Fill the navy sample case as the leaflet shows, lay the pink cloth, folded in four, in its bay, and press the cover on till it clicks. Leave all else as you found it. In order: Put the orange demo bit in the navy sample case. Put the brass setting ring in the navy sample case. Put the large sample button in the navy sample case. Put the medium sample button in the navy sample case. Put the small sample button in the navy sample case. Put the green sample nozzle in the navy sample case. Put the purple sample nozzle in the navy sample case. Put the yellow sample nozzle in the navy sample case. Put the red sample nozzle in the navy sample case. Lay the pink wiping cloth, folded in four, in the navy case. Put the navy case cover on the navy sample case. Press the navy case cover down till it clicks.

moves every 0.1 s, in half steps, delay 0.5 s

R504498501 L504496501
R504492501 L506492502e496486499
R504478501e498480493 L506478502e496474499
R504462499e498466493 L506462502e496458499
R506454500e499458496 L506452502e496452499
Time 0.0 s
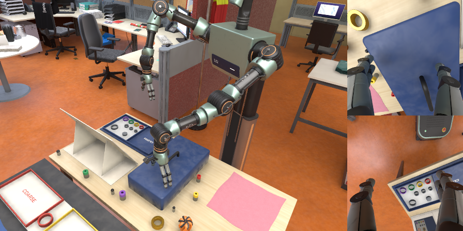C533 R466695615500600500551500414126t500425646i512574647m488574647e488564643 L495711450500600500449500586126t500575645i512426647m488426647e562636489

R506458502e498460493 L506458502e497452497
R504468501e496472492 L506470502e495460496
hold
L504496501
hold
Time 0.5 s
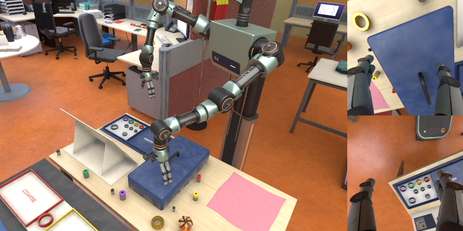C533 R466688615500600500551500414126t500425646i512574647m488574647e488558643 L495705450500600500449500586126t500575645i512426647m488426647e563630490

hold
hold
L533496491500498500500t500494500i500506500m500506500
L562498480500496500500t500488500i500512500m500512500
L586500474500496500500t500488500i500512500m500512500
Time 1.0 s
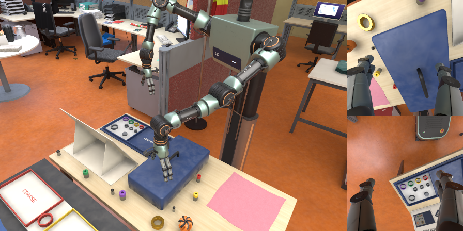C533 R466685615500600500551500414126t500425646i512574647m488574647e488554643 L495701450500600500449500586126t500575645i512426647m488426647e562626489

L601498466500494500500t500490500i500511500m500511500
L606498464502494501500t500493500i500511500m500511500
L606498464502494501500t500495500i500511500m500511500
L606500464500494500500t500495500i500511500m500511500
L606500464500492500500t500494500i500510500m500510500
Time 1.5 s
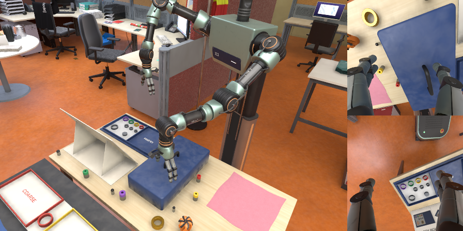C533 R466685616500600500551500414126t500425646i512574647m488574647e488554643 L505701446500600500447500585111t500565646i512437647m488437647e572637490

L606498466500492500500t500492500i500504500m500504500
L601498466501494498500t500492500i500504500m500504500
L592500469501496498500t500497500i500500499m500500499
L580500473500496500500t500498500i500506500m500506500
L562498480500496500500t500500499i500501500m500501500
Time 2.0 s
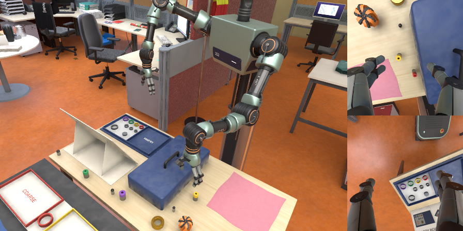C533 R466685615500600500551500414126t500425646i512574647m488574647e488554643 L533701436499600500442500582086t500556646i512452647m488452647e598649484

L548498485500496500500t500496499
L526498492t500493500i500504500m500504500
Lt500498500i500499500m500499500
Lt500499500i500499500m500499500
hold
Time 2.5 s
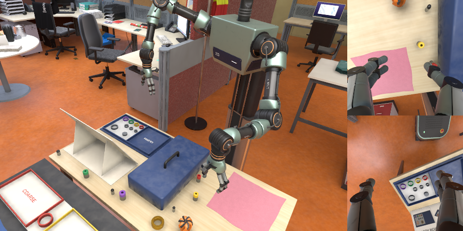C533 R466685615500600500551500414126t500425646i512574647m488574647e488554642 L556701428500600500439500579075t500549646i512457647m488457647e619648477

hold
hold
L504498501
L506496502
hold
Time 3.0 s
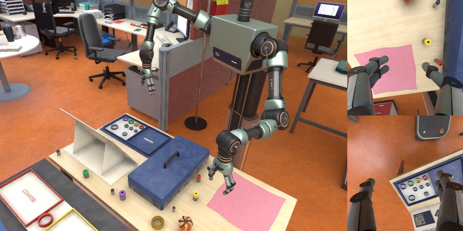C533 R466685615500600500551500414126t500425646i512574647m488574647e488554642 L559701427500600500438500578072t500545645i512456647m488456647e623647475

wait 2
B502502498
B510509493
B521519486
B532529478
B539536473
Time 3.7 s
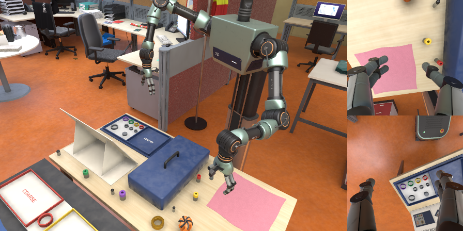C533 R466685615500600500551500414126t500425646i512574647m488574647e488554642 L559701427500600500438500578072t500545645i512456647m488456647e623647475

B542538472
B542538472
B537533475
B528524480
B517514487
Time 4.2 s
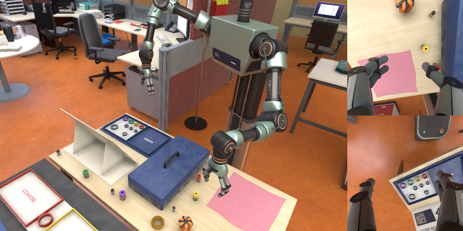C533 R464685611500600499547499412126t500425646i512574647m488574647e486554633 L548700419499600499442500581072t500545645i512456647m488456647e611647459

hold
hold
hold
hold
hold
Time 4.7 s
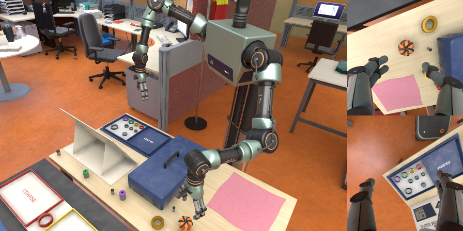C533 R458685597500600501539501408126t500425646i512574647m488574647e484554622 L524702398500600500449500586072t500545645i512456647m488456647e594647437

hold
hold
hold
hold
hold
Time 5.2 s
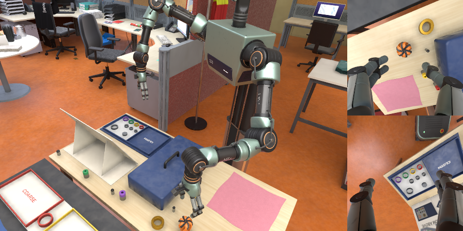C533 R459684599500600500538500408126t500425646i512574647m488574647e484554622 L524700400500600499450500586072t500545645i512456647m488456647e594647437

L502526501500496500500
L499560497500492500500
L497582497500490500500
L499590497500488500500
L500580500500488500500
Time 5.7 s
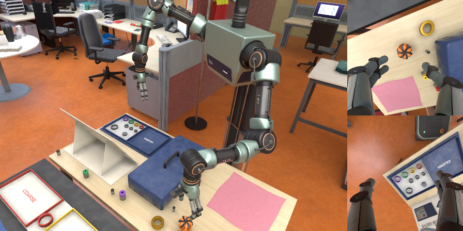C533 R458685598500600500538500408126t500425646i512574647m488574647e484554622 L524701399500600500450500586072t500545645i512456647m488456647e594647437

L502568501499490502500
L502552501497494501500
L502538501497496501500
L502520501
L502506501500498500500
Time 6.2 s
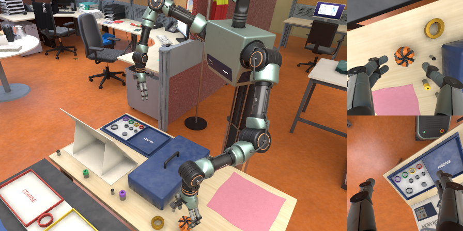C533 R458685598500600500538500408126t500425646i512574647m488574647e483554622 L523719398500600501442500582072t500545645i512456647m488456647e588650442

hold
L502496501
hold
hold
hold
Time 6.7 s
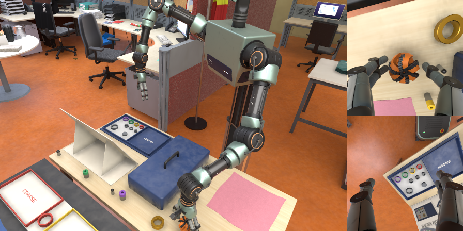C533 R458685598500600500538500408126t500425646i512574647m488574647e484554622 L523730398500600500439500579072t500545645i512456647m488456647e585651444

L504500499t500495500i500505500m500505500
hold
L504500499t500495500i500505500m500505500
Lt500495500i500505500m500505500
Lt500495500i500505500m500505500
Lt500495500i500505500m500505500
Lt500495500i500505500m500505500
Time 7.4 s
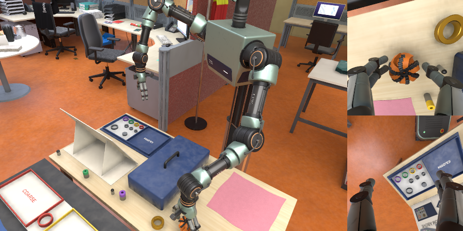C533 R458685598500600500538500408126t500425646i512574647m488574647e483554622 L523730398500600500438500579068t500543645i512458647m488458647e585651444

Lt500495500i500505500m500505500
Lt500500501i500505500m500505500
Lt500499500i500501500m500501500
Lt500492498i500506499m500505499
Lt500483496i500510498m500510498
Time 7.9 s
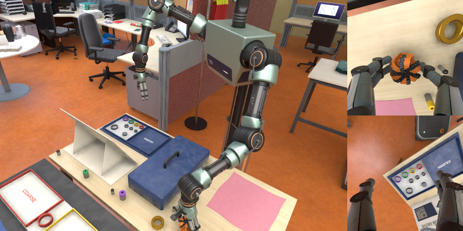C533 R458685598500600500538500408126t500425646i512574647m488574647e483554622 L523730398500600500438500579055t500537645i512464647m488464647e585651444

Lt500478494i500515496m500515496
Li500516496
L502494501t500479494i500517496m500516496
L504476501
L504454501
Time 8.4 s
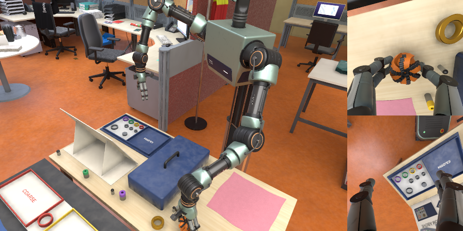C533 R458685598500600500538500408126t500425646i512574647m488574647e484554622 L523731398500600500438500579049t500534645i512467647m488468647e585651444

L504438501
L502428501
L502418501
L502412501
L502418501
L502430501
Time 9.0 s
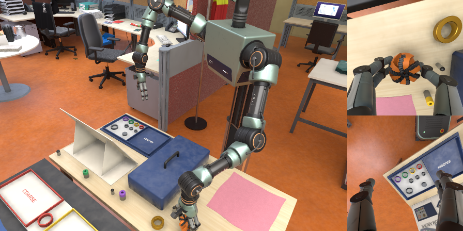C533 R458685598500600500538500408126t500425646i512574647m488574647e484554622 L523724398500600500438500579047t500533645i512468647m488469646e589651443

L502444501
L502458501
L501476503
hold
L502498501
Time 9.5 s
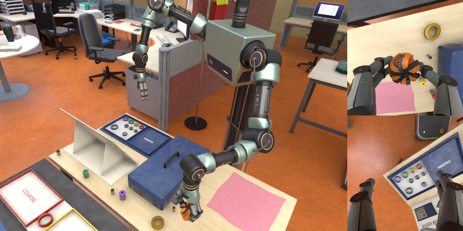C533 R458685598500600500538500408126t500425646i512574647m488574647e484554622 L524703398500600500438500579047t500533645i512468647m488469646e593647437

hold
hold
hold
B500499500
B501494498
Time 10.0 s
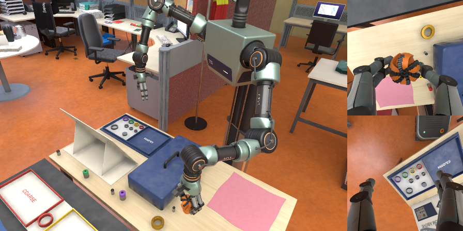C533 R458685598500600500538500408126t500425646i512574647m488574647e483554622 L524696398500600500438500579047t500533645i512468647m488469646e594646435

B502486495
B503478493
B504471491
B505465488
B506458486
B507453484
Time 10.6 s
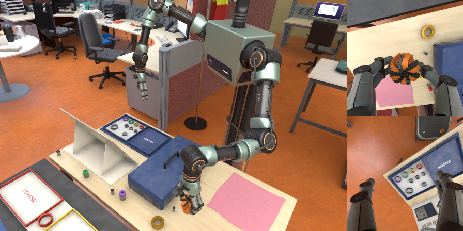C533 R458684599500600500538500407126t500425646i512574647m488574647e483554625 L523697399500600500439500579047t500533645i512468647m488469646e592646438

B507447482
B507443481
B508438480
B509434478
B509431477
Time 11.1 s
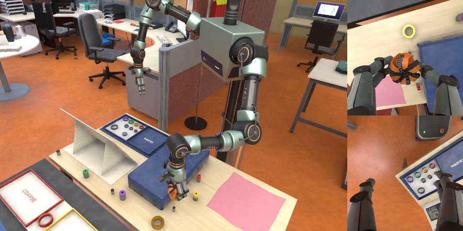C533 R452685618500600500535500406126t500425646i512574647m488574647e478554641 L509696416500600500442500581047t500533645i512468647m488469646e580646451

B509428476
B509428476
L503496503499500502500 B509428476
B509429476
B509427476
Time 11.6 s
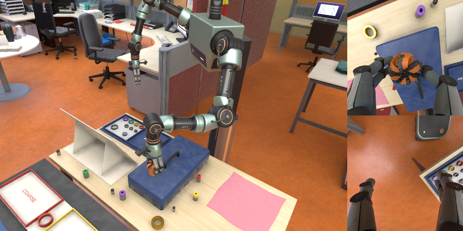C533 R441684660500600500527500404126t500425646i512574647m488574647e468554686 L482696454500600500448500586047t500533645i512468647m488469646e553646487

B508430477
B508433477
B508436478
B508439480
B507445482
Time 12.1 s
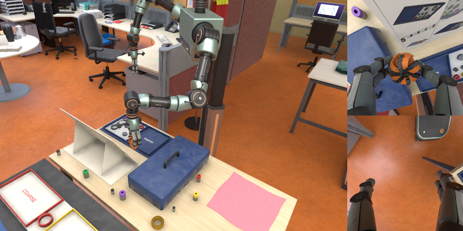C533 R433685708500600500518500402126t500425646i512574647m488574647e463554731 L455696499500600500456500590047t500533645i512468647m488469646e530646525

B507450483
B506454484
B506461487
B505467489
B504474491
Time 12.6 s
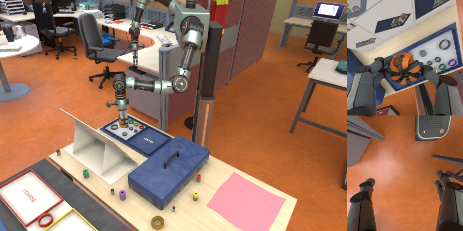C533 R430685752500600500510500401126t500425646i512574647m488574647e461554770 L435696542500600500464500593047t500533645i512468647m488469646e512646559

B502481494
B501489497
hold
hold
hold
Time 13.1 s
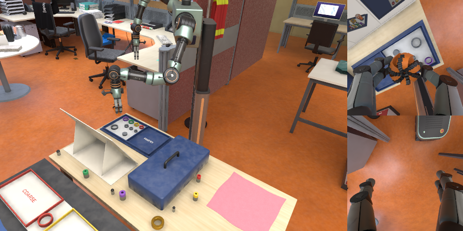C533 R430685779500600500505500400126t500425646i512574647m488574647e462554794 L424696569500600500469500595047t500533645i512468647m488469646e503646581

hold
hold
hold
hold
hold
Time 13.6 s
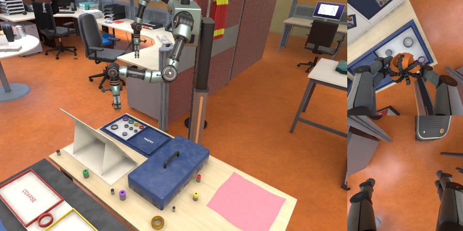C533 R430685783500600500504500400126t500425646i512574647m488574647e462554797 L423696573499600500469500595047t500533645i512468647m488469646e502646584

hold
L500500500
L481504506500504500500
L461514514500508500500
L460540516500508500500
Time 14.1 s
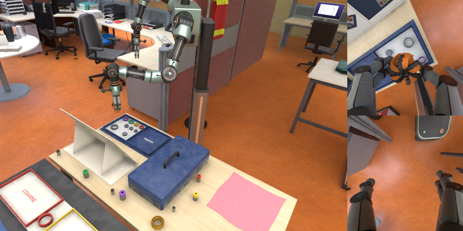C533 R430685784500600500504500400126t500425646i512574647m488574647e462554797 L422696574500600500469500595047t500533645i512468647m488469646e502646584

L474566512
L490576505500502500500
L500576500
L505564498
L504556499
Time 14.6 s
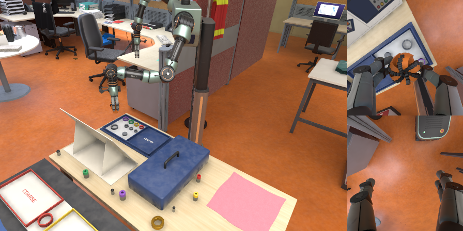C533 R430685783500600500504500400126t500425646i512574647m488574647e462554797 L417699575500600500473500596047t500533645i512468647m488469646e494647590

L502542501
L501532503
L502516501
hold
L503496499
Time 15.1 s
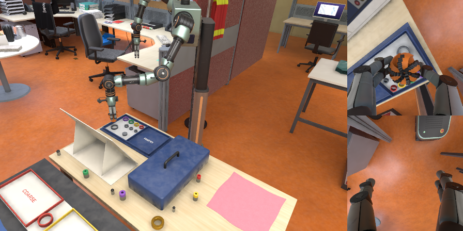C533 R430685783500600500504500400126t500425646i512574647m488574647e462554797 L415719576500600501474499597047t500533645i512468647m488469646e491649596

hold
hold
hold
hold
L503498499
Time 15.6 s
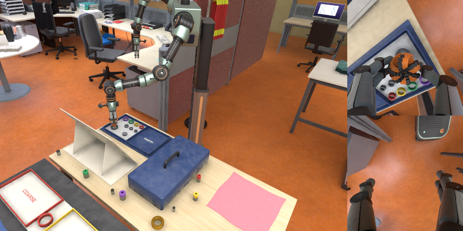C533 R430685783500600500504500400126t500425646i512574647m488574647e462554797 L414725576500600500474500597047t500533645i512468647m488469646e490649597

L505500498
L505504498
L504508499
L502508501
L502508501
L502508501
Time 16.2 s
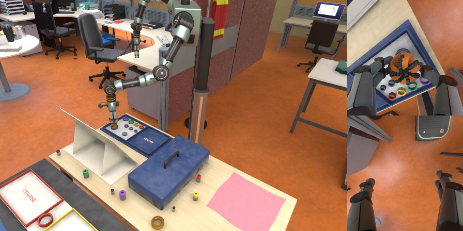C533 R430685783500600500504500400126t500425646i512574647m488574647e462554797 L415725576500600500474500597047t500533645i512468647m488469646e490649597

L504512501
L502498501
hold
hold
L503498499
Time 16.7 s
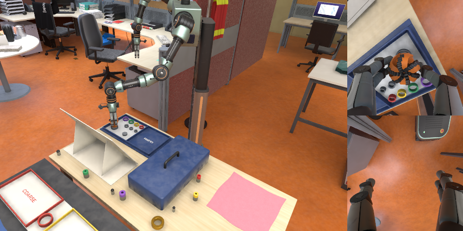C533 R430685784500600500504500400126t500425646i512574647m488574647e462554797 L415727576500600500474500597047t500532645i512468647m488468646e489649597

hold
hold
L504500499
L506502502
hold
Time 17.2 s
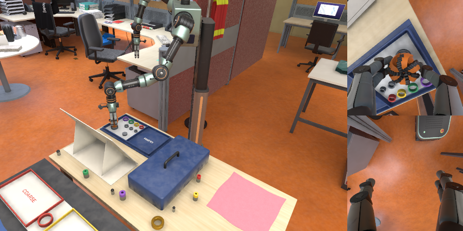C533 R430685783500600500504500400126t500425646i512574647m488574647e462554797 L414726576500600501474499597047t500532645i512467647m488468646e489649597

hold
L504504501
hold
hold
hold
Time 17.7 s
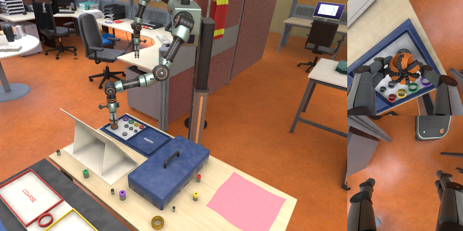C533 R430685783500600500504500400126t500425646i512574647m488574647e462554797 L415726576500600500474500597047t500532645i512467646m488468646e489649597

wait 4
L504494499
L504490499t500481495m500517496
L504492499
hold
hold
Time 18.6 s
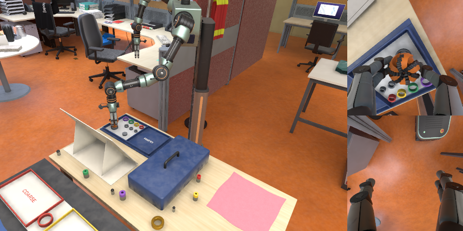C533 R430685783500600500504500400126t500425646i512574647m488574647e462554797 L415727576500600500474500597047t500532645i512467646m488468646e489649597

hold
hold
hold
L500496500
L497496501
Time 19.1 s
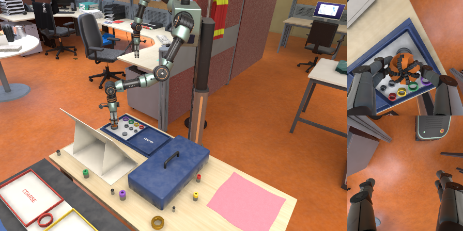C533 R430685783500600500504500400126t500425646i512574647m488574647e462554797 L415726576500600500474500597047t500532645i512468647m488468646e490649597

L497498501
L500504500
L502506501
L504506501
L502508501
L503512499
L502498501
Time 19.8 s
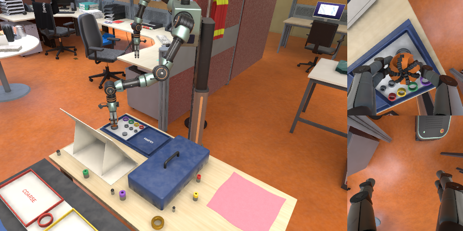C533 R430685783500600500504500400126t500425646i512574647m488574647e462554797 L414726576500600500474500597047t500532645i512468647m488468646e489649597

hold
hold
L503498499
hold
hold
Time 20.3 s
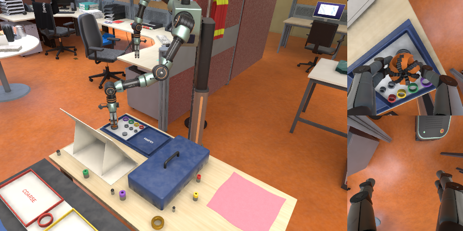C533 R431685784500600500504500400126t500425646i512574647m488574647e462554797 L415726576500600500474499597047t500532645i512467646m488468646e489649598

hold
L504502499
L504502499498500499500
L504504499
hold
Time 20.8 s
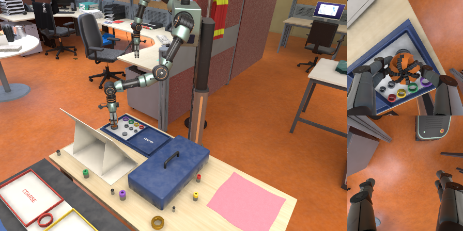C533 R430685783500600500504500400126t500425646i512574647m488574647e462554797 L414726576500600501474500597047t500532645i512468646m488468646e489649598

hold
hold
hold
hold
hold
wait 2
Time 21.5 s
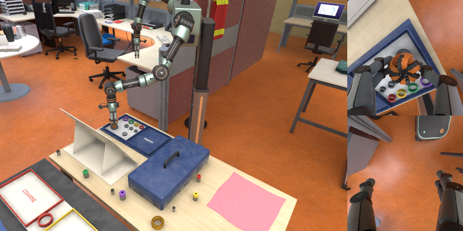C533 R430685784500600500504500400126t500425646i512574647m488574647e462554797 L415727576500600500474500597047t500532645i512468646m488468646e489649598

hold
L504506499
hold
L504502499
L503502499
L503502499
L506500502
hold
L504498499
hold
L505500498
L504502499
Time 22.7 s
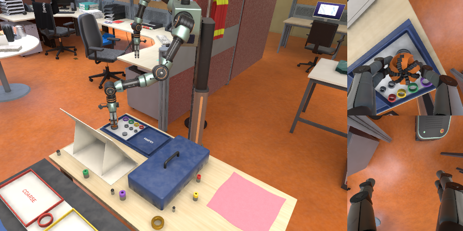C533 R430685783500600500504500400126t500425646i512574647m488574647e462554797 L415726576500600500474500597047t500532645i512468646m488468646e489649598

L504504499
hold
hold
L502502501
L501500498
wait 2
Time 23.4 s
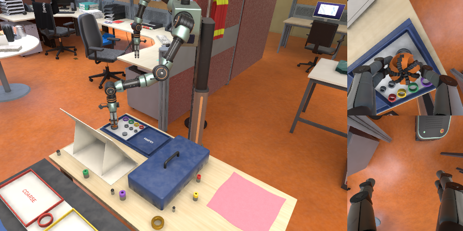C533 R430685783500600500504500400126t500425646i512574647m488574647e462554797 L415726576500600500474500597047t500532645i512468646m488468646e489649598

L498498499
hold
L497496501
L499498502
L499500502
L501502503
